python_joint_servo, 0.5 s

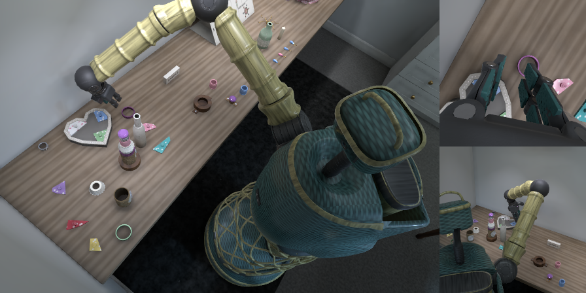R joints 136 33 16 92 120 70 -38, 757 -469 115, -16 -32 -93, -89 45 0, 33. Torso joints 534. Base. Camera 538 294 1154, -19 -45 -87, -98 8 17
arm.servo_j([2.368, 0.573, 0.276, 1.611, 2.092, 1.220, -0.660])
arm.gripper.move(0.033)
torso.move(0.534)
base.move(0.000, 0.000, 0.000)

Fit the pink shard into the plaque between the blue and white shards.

arm.servo_j([2.419, 0.595, 0.197, 1.635, 2.309, 1.273, -0.215])
